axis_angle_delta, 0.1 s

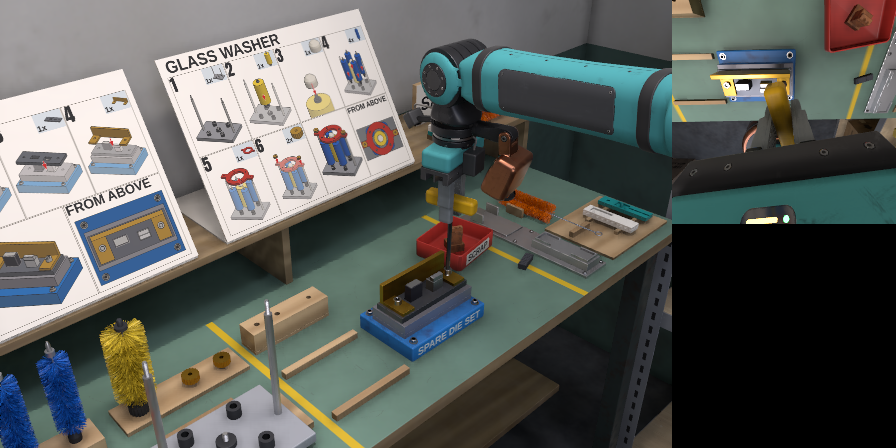R 703 -36 187, 0 0 -100, 25 -97 0, 19. Camera 19 713 749, 69 -53 -50, -62 -78 -4

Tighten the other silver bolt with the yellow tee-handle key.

position: 0.0 -0.1 0.8; rotation: 0.05 0.02 1.00 10.0; gripper: 0.0
